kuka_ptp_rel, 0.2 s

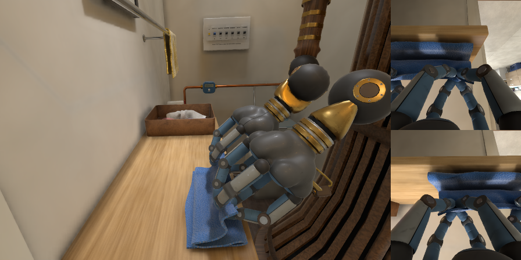R joints -14 3 -52 95 -40 -77 23, 493 181 934, 71 0 -70, 50 71 51, 8, tips 0 -15 176, 13 -2 175, 0 13 174, -11 3 174. L joints -51 -45 32 121 -4 -41 -7, 493 334 934, 72 0 -70, -50 70 -51, 9, tips 0 16 176, 15 4 176, 0 -12 175, -11 -2 174. Torso joints 596. Base. Camera 534 632 1202, 3 -93 -36, -100 -2 -3

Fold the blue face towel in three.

R: PTP_REL {A1 0.22, A2 3.11, A3 1.08, A4 1.26, A5 7.89, A6 -4.40, A7 -3.75}
R: GRIP(0.0)
L: PTP_REL {A1 -6.62, A2 0.53, A3 6.03, A4 1.62, A5 7.26, A6 -9.24, A7 -1.96}
L: GRIP(0.1)
